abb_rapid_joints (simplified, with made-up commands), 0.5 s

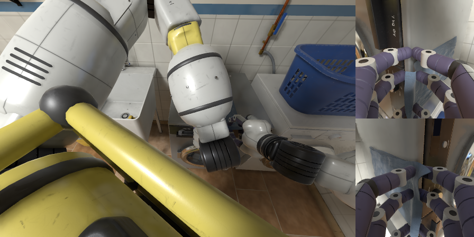R joints 86 36 -96 137 -148 71 79, 616 -18 866, 65 42 -64, -54 -34 -77, 1, tips 29 -8 232, 29 18 232, -29 12 235, -29 -14 235. L joints 119 3 -119 136 -107 97 159, 525 144 876, 67 36 -64, 57 31 77, 0, tips 29 4 233, 29 -17 233, -29 -30 234, -29 13 234. Torso joints 537. Camera 134 42 1396, 52 34 -78, 55 -84 0
T_ROB_R: MoveAbsJ [85.6,36.3,-96.4,136.8,-148.3,70.9,78.7], v10, fine, tool0;
T_ROB_R: g_MoveTo 0.9;
T_ROB_R: Set_thumb [29.1,-8.4,232.2];
T_ROB_R: Set_index [29.5,18.2,231.9];
T_ROB_R: Set_middle [-29.5,11.8,235.4];
T_ROB_R: Set_ring [-29.5,-14.0,235.2];
T_ROB_L: MoveAbsJ [119.1,2.6,-118.7,135.8,-107.1,97.3,159.0], v10, fine, tool0;
T_ROB_L: g_MoveTo 0.0;
T_ROB_L: Set_thumb [29.5,4.0,232.6];
T_ROB_L: Set_index [29.5,-17.1,233.0];
T_ROB_L: Set_middle [-29.5,-30.1,234.1];
T_ROB_L: Set_ring [-29.5,13.3,233.5];
Set_torso [536.7];

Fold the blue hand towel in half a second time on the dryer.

T_ROB_R: MoveAbsJ [85.6,36.2,-96.5,136.7,-147.9,70.9,78.6], v10, fine, tool0;
T_ROB_R: g_MoveTo 0.0;
T_ROB_R: Set_thumb [29.3,11.4,222.2];
T_ROB_R: Set_index [29.5,-9.5,218.2];
T_ROB_R: Set_middle [-29.5,-26.1,214.8];
T_ROB_R: Set_ring [-29.5,25.5,214.4];
T_ROB_L: g_MoveTo 44.3;
T_ROB_L: Set_thumb [29.5,35.1,234.3];
T_ROB_L: Set_index [29.5,-34.3,234.4];
T_ROB_L: Set_middle [-29.5,-34.9,234.5];
T_ROB_L: Set_ring [-29.5,34.7,234.8];
